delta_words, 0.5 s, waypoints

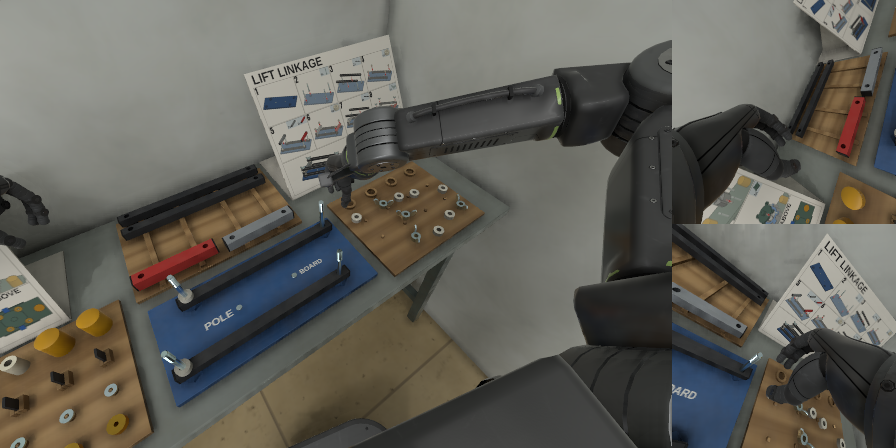R 7 403 414, 0 100 -1, -41 1 91, 33, tips 13 17 105, 20 62 105, 5 62 105, -8 33 55, -18 33 50. L -431 318 257, 0 100 0, 2 0 -100, 27, tips 12 -19 105, 20 -59 105, 6 -59 106, -8 -34 55, -17 -32 50. Base. Head -20 50. Camera 541, 0 77 64, 100 0 0

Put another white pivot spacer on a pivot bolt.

R right 42 down 87 away 49 cw 9 open 1t500499500i500500500r500500500l500500499 L right 0 tipaway 0 close 1t500500500m500501500r500500499l500500500 B500500500
